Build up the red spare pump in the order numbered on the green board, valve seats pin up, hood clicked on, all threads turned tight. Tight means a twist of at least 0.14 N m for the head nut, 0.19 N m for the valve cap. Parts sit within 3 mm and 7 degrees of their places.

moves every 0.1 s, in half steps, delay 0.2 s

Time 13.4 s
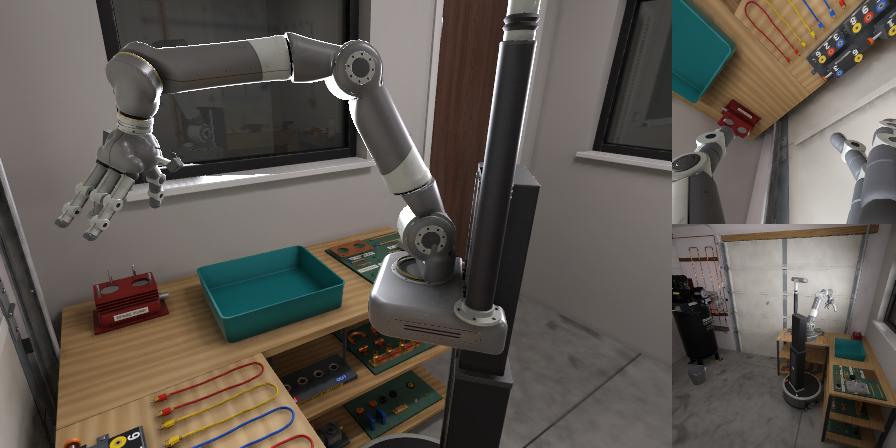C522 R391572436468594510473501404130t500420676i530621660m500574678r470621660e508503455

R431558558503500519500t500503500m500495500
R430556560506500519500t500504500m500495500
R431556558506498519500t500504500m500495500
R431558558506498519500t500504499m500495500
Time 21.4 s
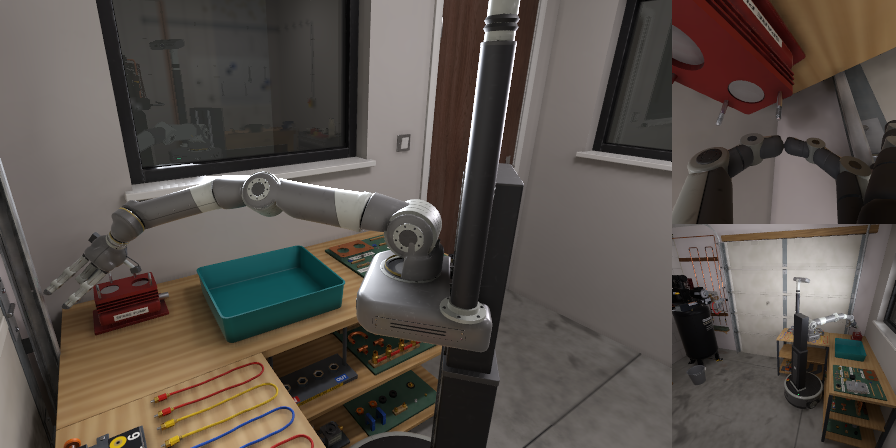C522 R313649505433574509488501401000t500487658i530625657m500510660r470625657e455577489

R501506501499484499500
hold
R500500497500498500500
hold
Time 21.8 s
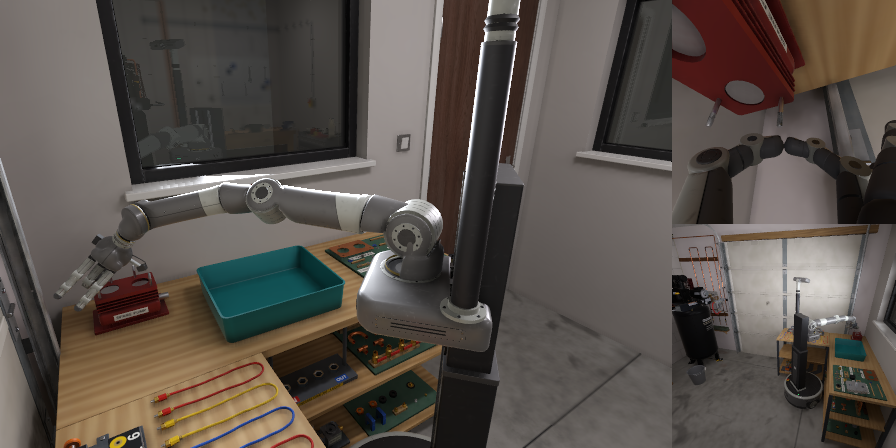C522 R313651506433574497505501400000t500487658i530625657m500510660r470624658e456584492

R500500500
hold
B505500500
B513500500
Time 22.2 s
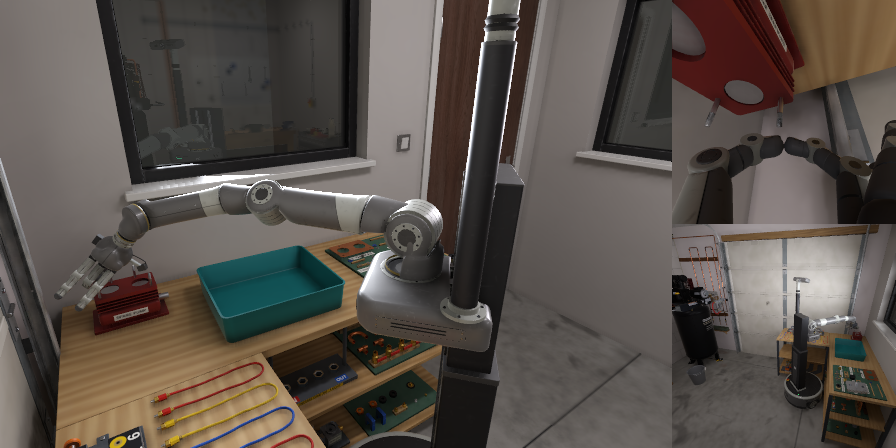C522 R313651505433574497506501400000t500487658i530625657m500510660r470624658e456584492

R497502500 B514500500
hold
hold
hold
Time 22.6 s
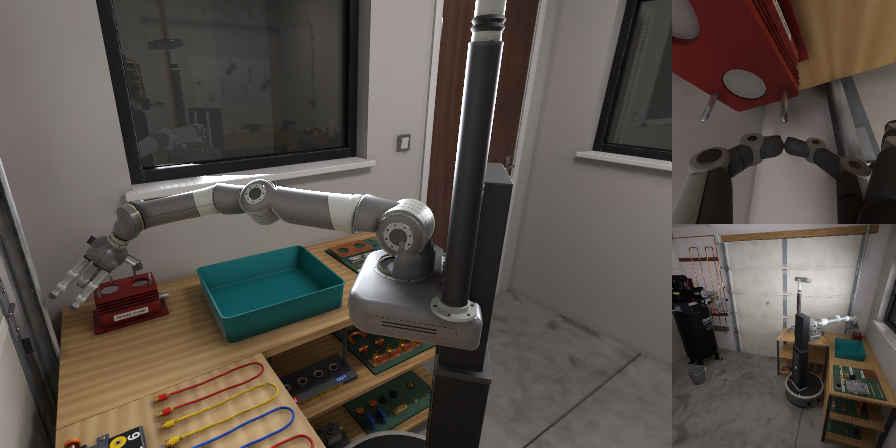C522 R308652506434575497506501400000t500487658i530625657m500510660r470624658e452584493

hold
hold
hold
R503500500
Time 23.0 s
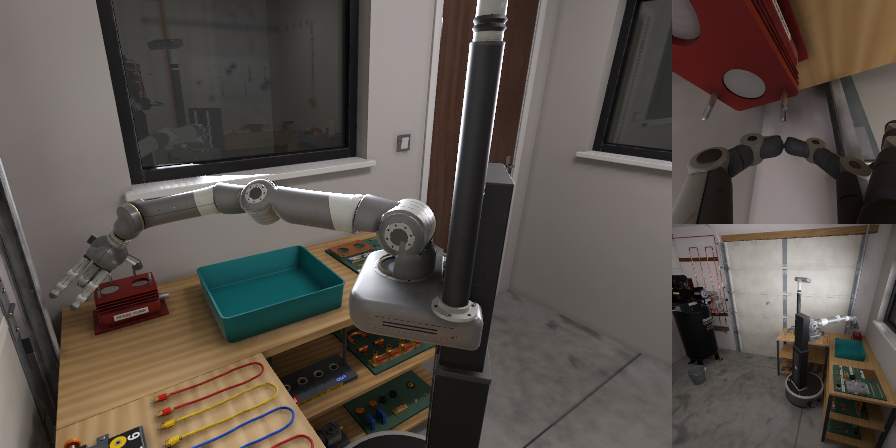C522 R309652506433574497506501400000t500487658i530625657m500510660r470624658e452584493

R503520500499498499500
R504536502
R504540502
R504534502
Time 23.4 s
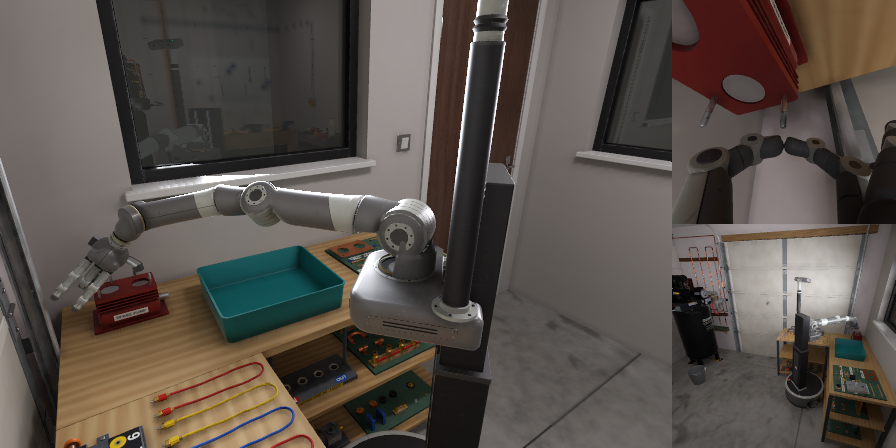C522 R310654506434575496507500400000t500487658i530625657m500510660r470624658e452585493

R501530499
R500528500
R500518500
hold
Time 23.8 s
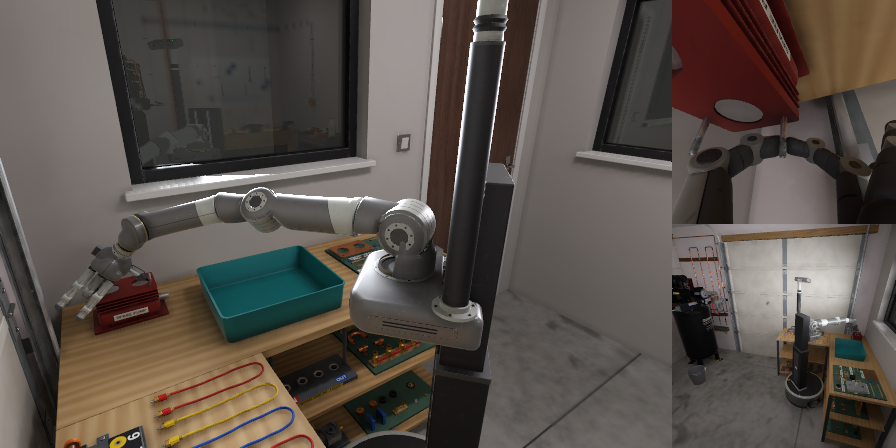C522 R310662506434575496507500400000t500487658i530625657m500510660r470624658e452590493

hold
hold
R506500500499500496500
R510500499499500493500
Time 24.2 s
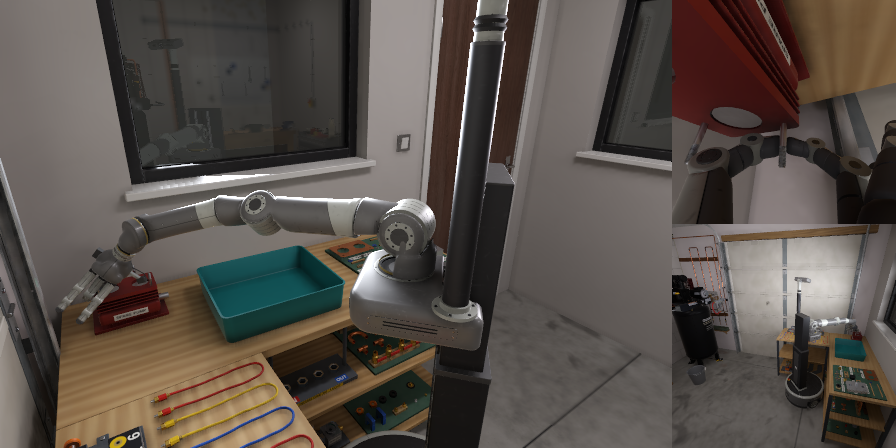C522 R310663507434575496507500400000t500487658i530625657m500510660r470624658e451592493

R513500499502500493500
R514500498502500493500
R514500498499500493500t500501499
R513500497499500493500
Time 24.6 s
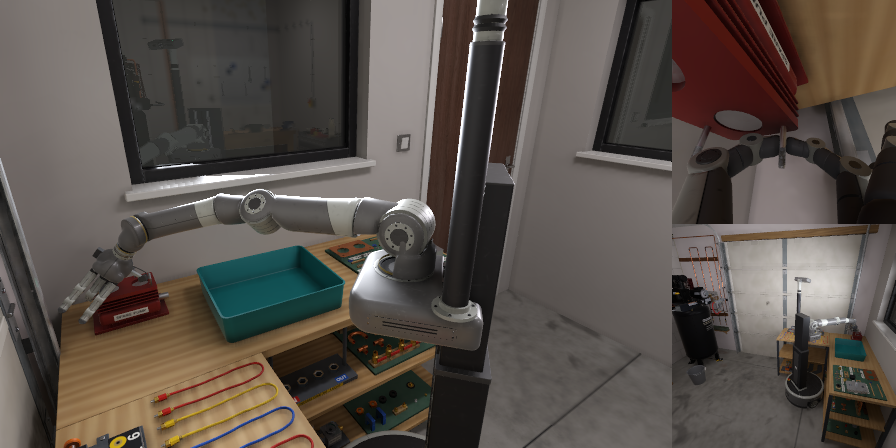C522 R312663507437578496507500400001t500486659i530625657m500510660r470624658e451591493

R513500497502500493500
R514500495502500493500t500504497
R515498492501500492500t500505497
R512498489499500493500t500505496
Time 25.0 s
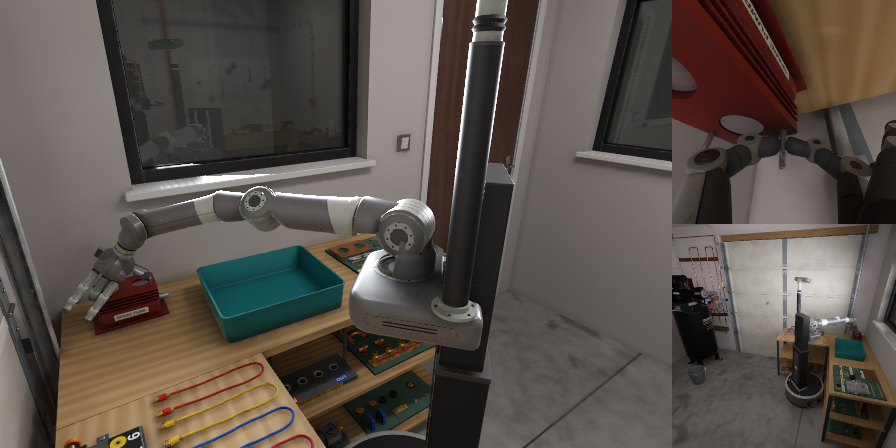C522 R315663507441581496507500400004t500484660i530625657m500512661r470624658e451589493

R509498486500500494500t500505497
R511498482501500492500
R511498477501498492500t500507496
R510500472499498493500
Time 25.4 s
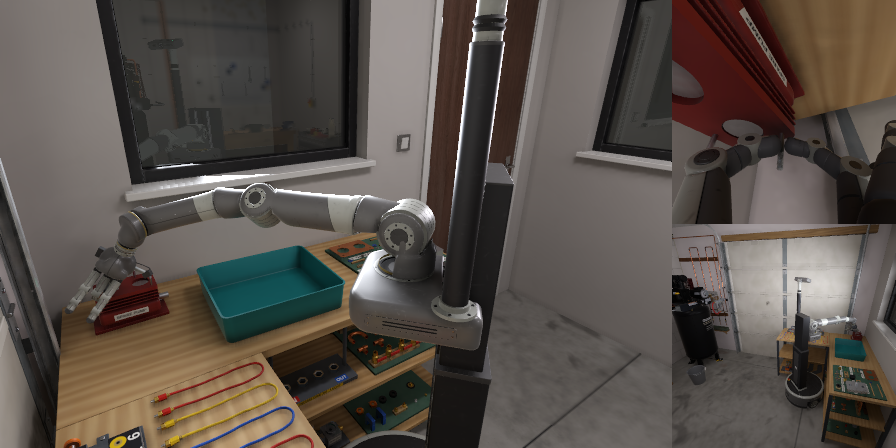C522 R318663506446584497506500400003t500484660i530625657m500511660r470624658e451586492

R512502471499500493500t500510494
R510498478501500492500t500506497
R513498488501500492500t500499501
R513500491501500492500t500497502
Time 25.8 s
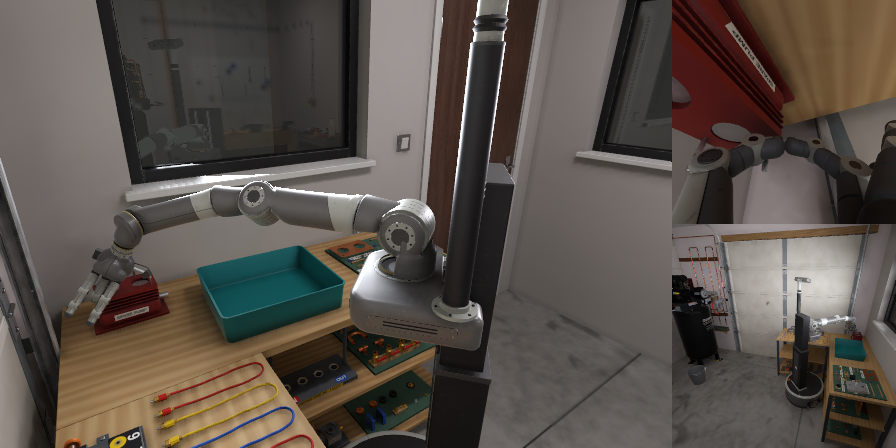C522 R320663501450587497507500400000t500490656i530625657m500511660r470624658e451584491

R513498491501500492500
R512500489502500493500
R512500489502500493500
R513498488499500493500
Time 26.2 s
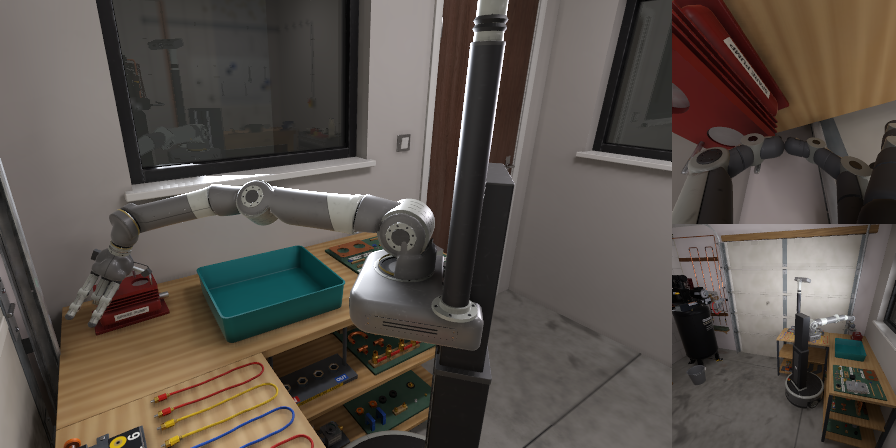C522 R323663499455590497507500400000t500488658i530625657m500511660r470624658e450583489

R512498487499500493500
R515500490501500492500
R513500491
R513500491500500494500
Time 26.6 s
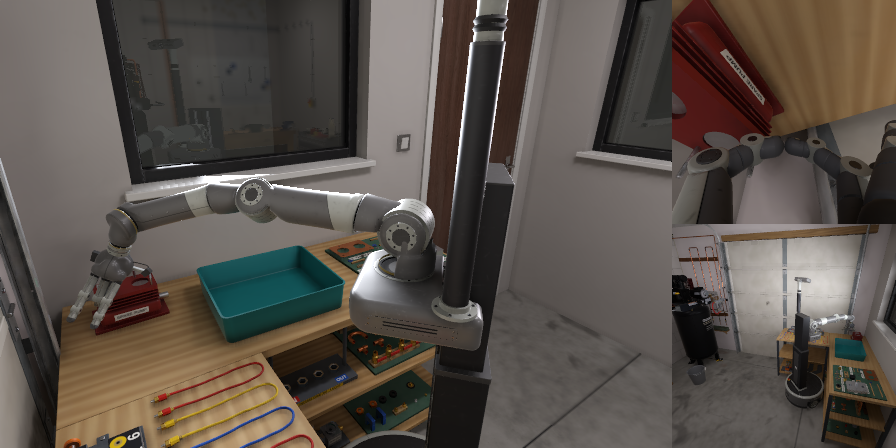C522 R326663497460592497507500400000t500488658i530625657m500511660r470624658e450582488

R516500491500500494500
R516500491
R515498492500500497500
R515498492
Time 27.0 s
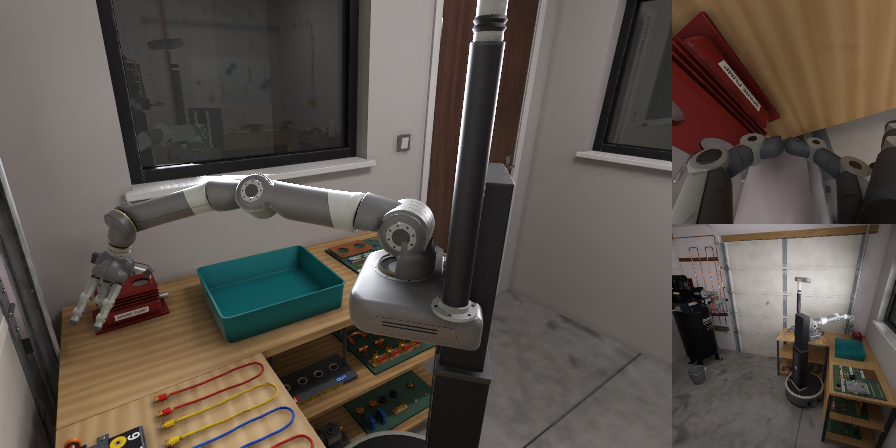C522 R329663495464593498507500400000t500488658i530625657m500511660r470624658e450579488

R515500490500498497500
R516500491
R515498492
R513500494
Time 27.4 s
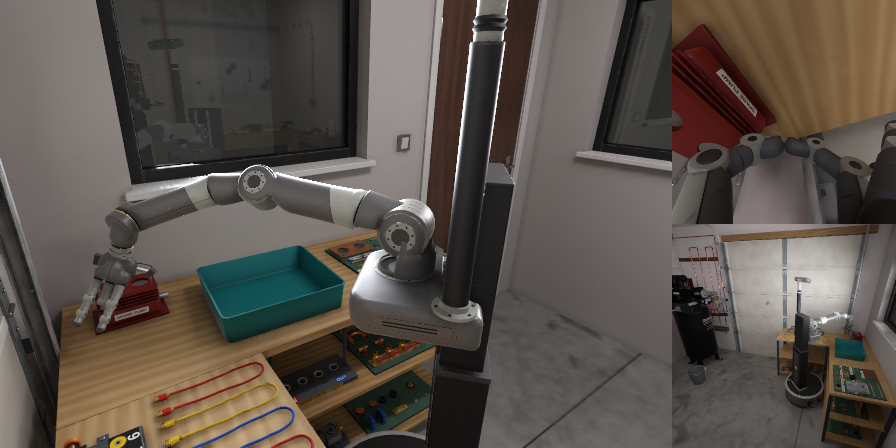C522 R333663493466594498508500400000t500488658i530625657m500511660r470624658e452573490

R510502496
hold
hold
hold
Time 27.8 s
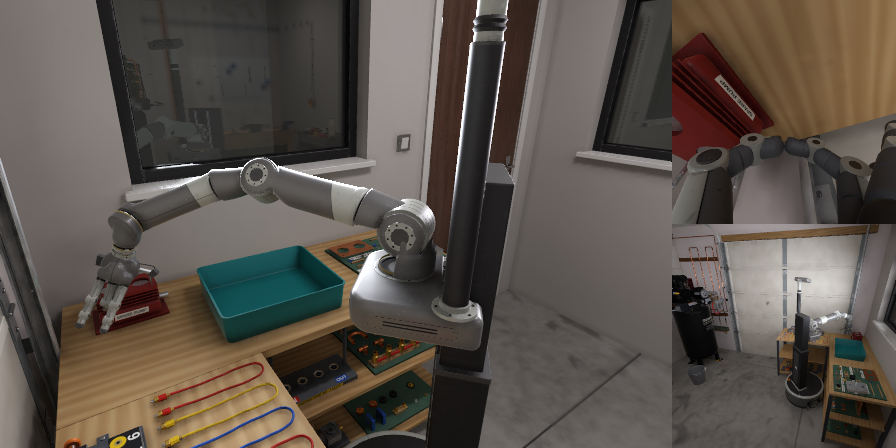C522 R335663492465594498508500400000t500488658i530625657m500511660r470624658e453569492

R499466501500502500500
R501436507500504500500
R508442536500514500500
R513470566499528499500
R514490582499534499500
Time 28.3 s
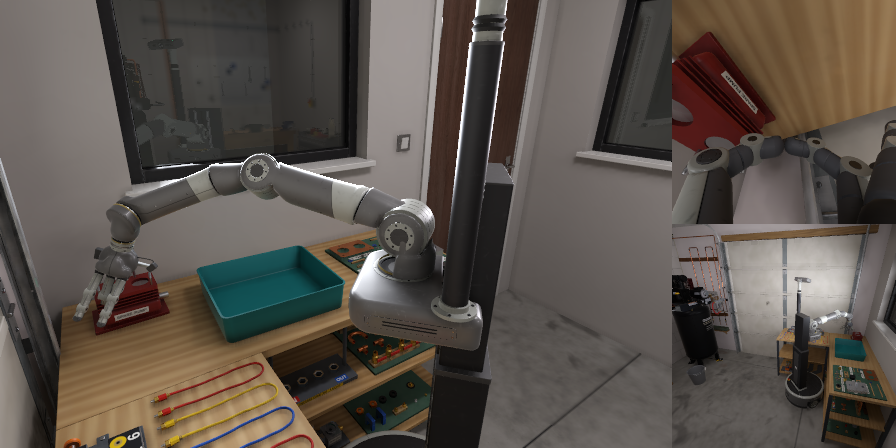C522 R335656493465594498506500400000t500488658i530625657m500511660r470624658e454565492

R516500585500534500500
R516500582500534500500e509504522
R516500582500534500500e506508519
R514502576500532500500e501512513
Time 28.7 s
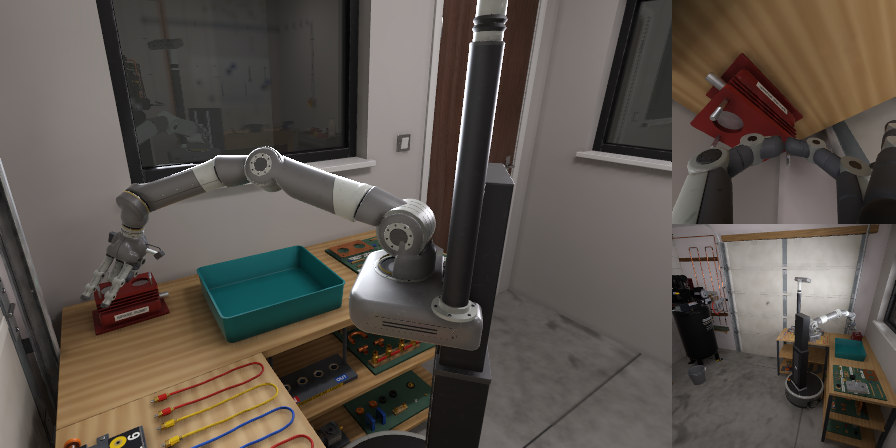C522 R338652509466594506482500402000t500488658i530625657m500511660r470624658e456562495

R512502562501526499500
R509502546503520500500
R504500529501512501500
R502498514500506500500
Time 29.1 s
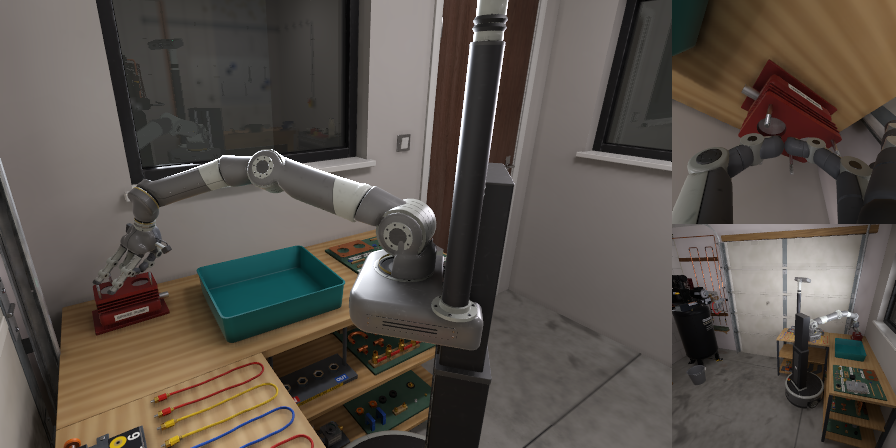C522 R341652526469594514459500409000t500488658i530625657m500511660r470624658e457565498

R501500504
hold
hold
R503518500
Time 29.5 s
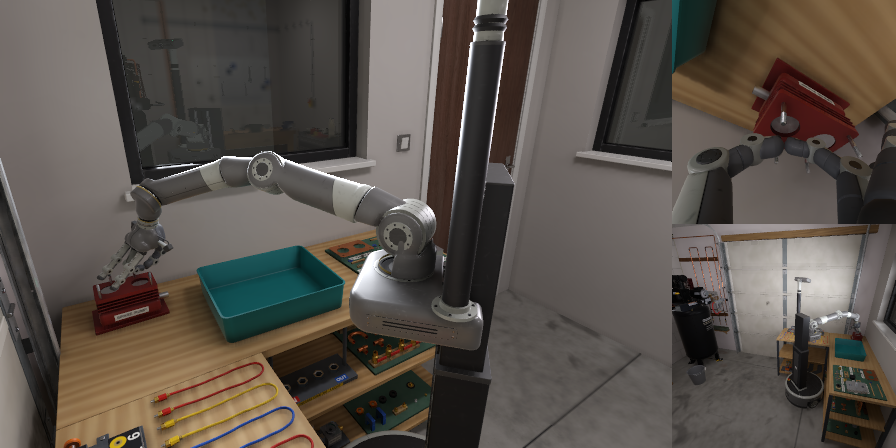C522 R342653530469594516454500411000t500488658i530625657m500511660r470624658e457566499

R503534500500502500500
R500540500
R499534499
R501530499
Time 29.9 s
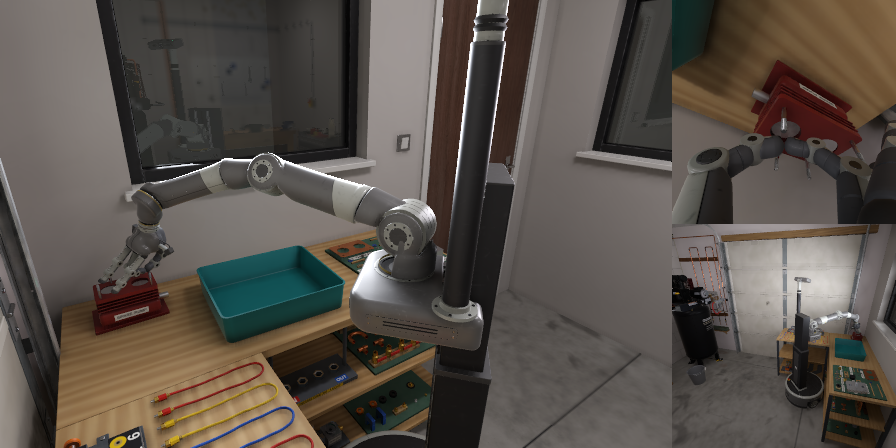C522 R342658530470594516453500412000t500488658i530625657m500511660r470624658e456569499

R501526499
R500516500
R500504500
hold
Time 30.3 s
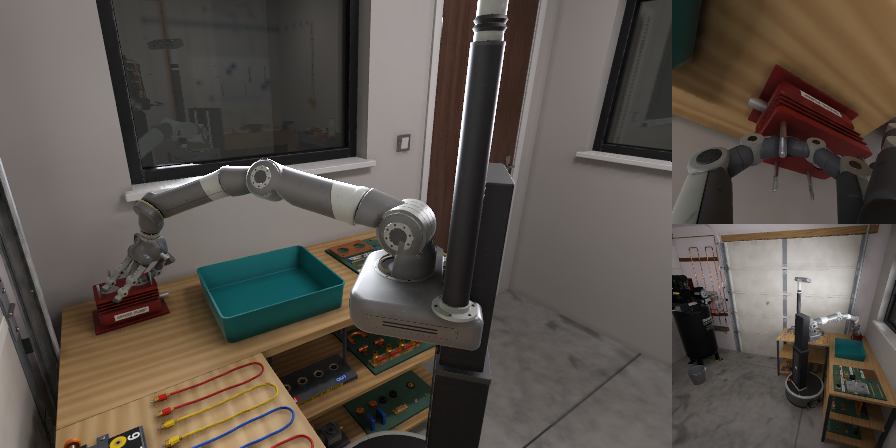C522 R342664530470594516453500412000t500488658i530625657m500511660r470624658e456571499

hold
R506500498
R509500495
R512498495
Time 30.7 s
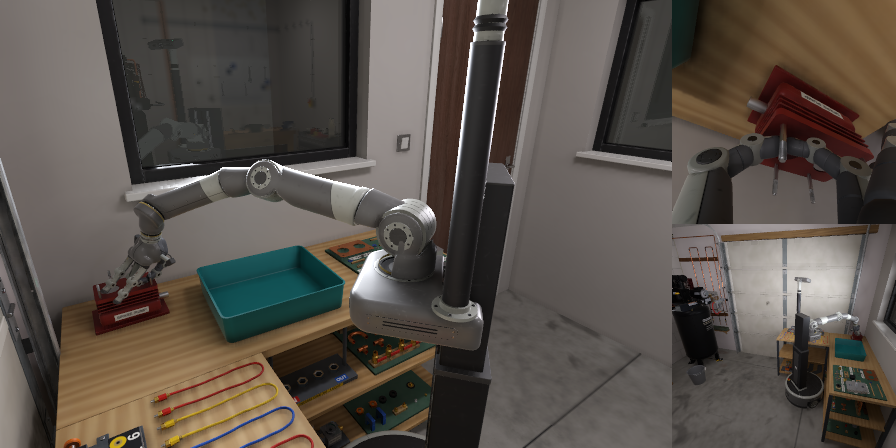C522 R342664530470594516453500412000t500488658i530625657m500511660r470624658e456571499

R513500494
R512500492
R512500492
R513500491t500502499
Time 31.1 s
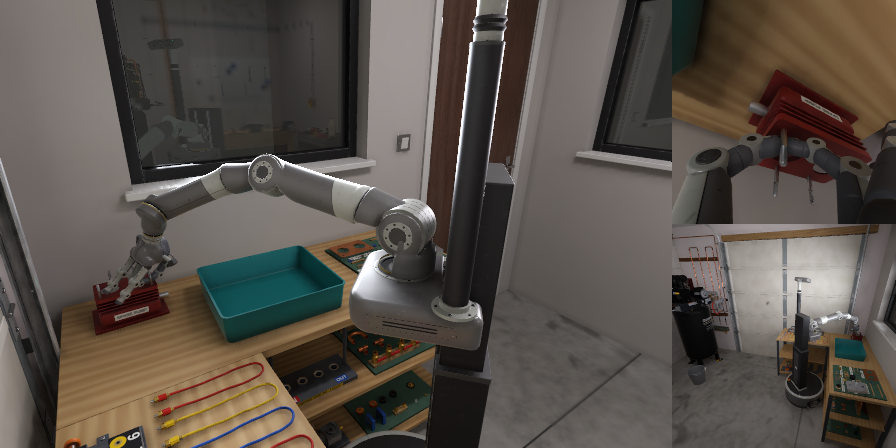C522 R344664529469594516453500412001t500486658i530625657m500511660r470624658e457567500

R513498491m500498499
R509494492t500503498m500497499
R507492493t500503498
R509490495t500503498
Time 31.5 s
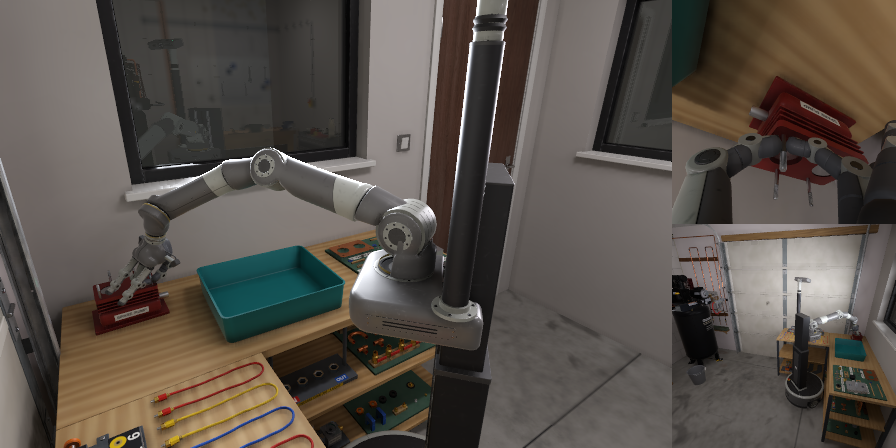C522 R347664528470594516453500412003t500485659i530625657m500512661r470624658e459563501

R510490494t500503498m500501500
R510494491m500501500
R510496491501502499500t500501500
R512498489t500499501
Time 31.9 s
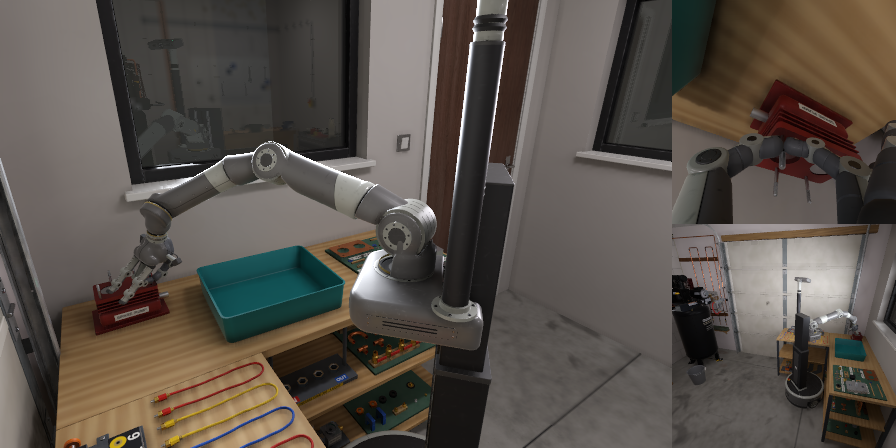C522 R349662526469594516453500412000t500488657i530625657m500510660r470624658e460559501

R512500487500504500500
R511498488
R511498488500502500500
R511498488500502500500
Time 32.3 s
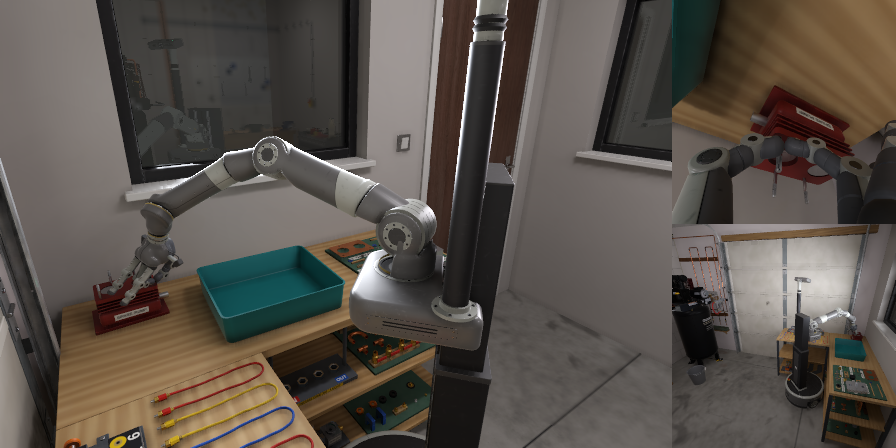C522 R351662524470594517451500413000t500488658i530625657m500511660r470624658e461555500

R511498488500502500500
R511498488500502500500
R509498489499504499500
hold
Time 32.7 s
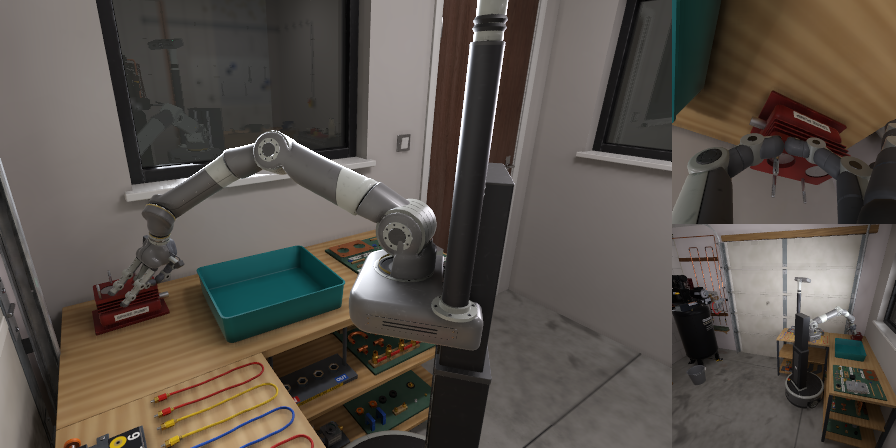C522 R354661521470594518450500413000t500488658i530625657m500511660r470624658e462552499

R501500499500500500500
hold
hold
R500488500t500497500m500502500
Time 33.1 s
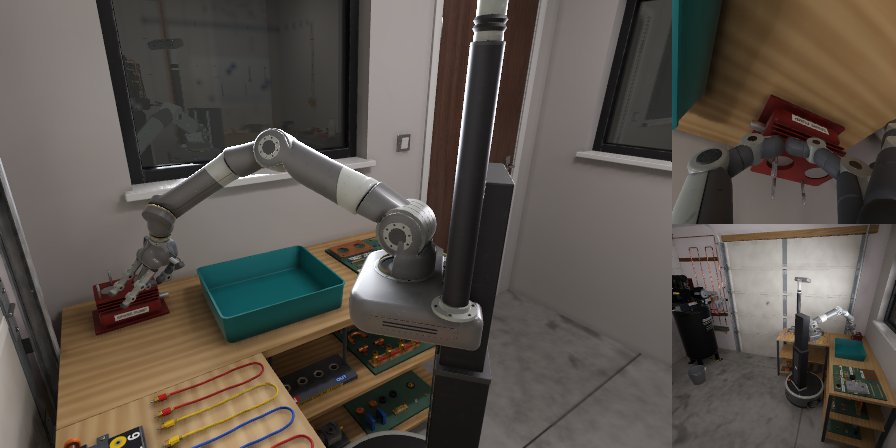C522 R355661520471594518449500414000t500488658i530625657m500511660r470624658e462550498

R500478500t500495500m500504500
R500474500t500495500m500505500
R500478500
R499478501t500496500m500504500
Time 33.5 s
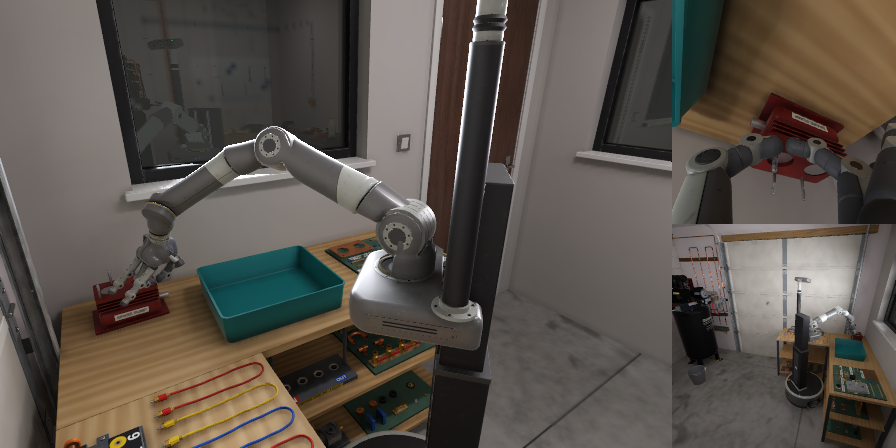C522 R355659520470594518449500414003t500485658i530625657m500512660r470624658e463549498

R497478500500498500500t500496500m500503500
R494480500499496501500t500495500m500505500
R490484498496496501500m500503500
R485488498494494502500t500495500m500505500
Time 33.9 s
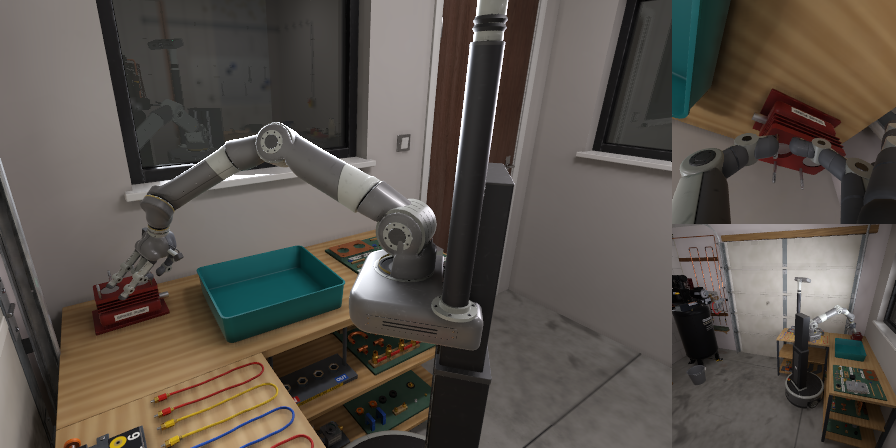C522 R355654520470594518449500414013t500481658i530625657m500517660r470624658e464547498

R480492496494490502500m500503500
R475496498493486504500t500494500m500505500
R470498497491484505500t500497500m500503500
R468502497491484505500t500494500m500505500
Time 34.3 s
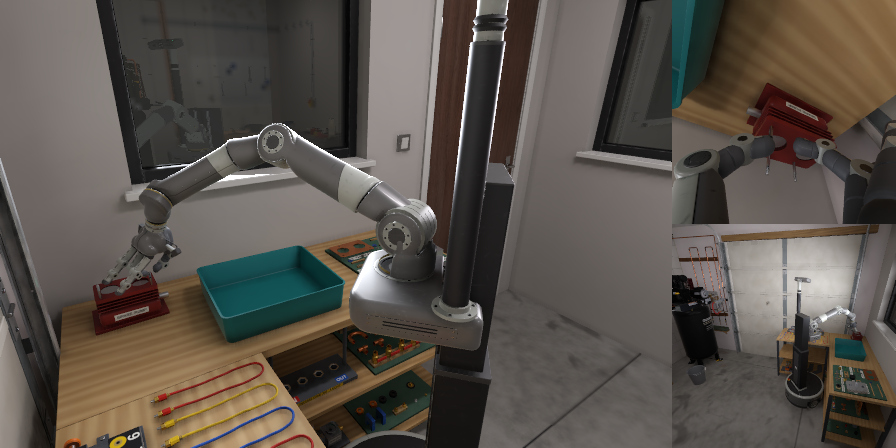C522 R351651519468594512454496411022t500476658i530625657m500522660r470624658e464549500

R468502497490484504500t500497501m500503500
R466502495490484504500t500494501m500506500
R466500495490484504500t500497501m500503500
R469500495491486505500t500494500m500505500
